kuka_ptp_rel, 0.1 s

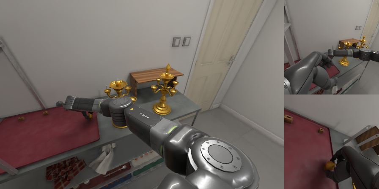R joints 79 8 -87 33 45 -76 87, 690 -208 40, 0 0 -100, 61 -80 0, 15, tips 15 26 124, 15 68 125, 6 44 67, -10 40 59, -21 40 54. L joints 82 56 -55 101 122 -62 17, 438 125 365, -30 -63 -71, -78 59 -20, 40, tips 15 -20 124, 21 -74 125, 4 -74 125, -12 -75 122, -27 -77 109. Torso joints 324. Base. Head -47 33. Camera 65 -64 584, 56 -61 -56, -73 -68 2

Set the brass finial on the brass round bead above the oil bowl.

R: PTP_REL {A1 0.48, A2 0.45, A3 0.23, A4 0.98, A5 0.03, A6 -0.79, A7 -0.01}
R: GRIP(0.1)
R: SET_middle({middle_x 0.0, middle_y 0.0, middle_z -1.4})
L: GRIP(39.6)
